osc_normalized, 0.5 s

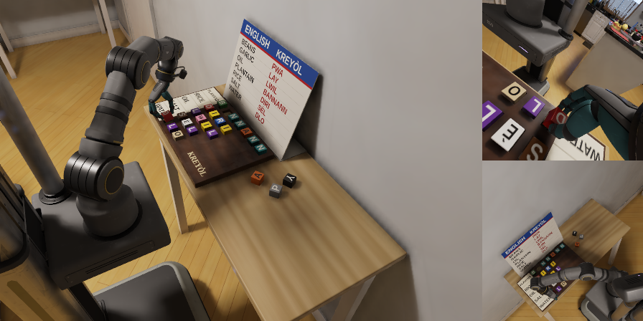R 322 331 59, 20 -21 -96, -98 -1 -20, 26, tips 13 20 104, 18 58 106, 3 59 105. Base. Camera 102 -632 755, 34 64 -69, 88 -47 0

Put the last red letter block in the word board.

[-0.025, 0.008, -0.065, -0.008, -0.012, -0.014, 0.73, 0.000, 0.000, 0.000, 0.000, 0.000, 0.000, 0.000, 0.000, 0.000, 0.000, 0.000, 0.000]
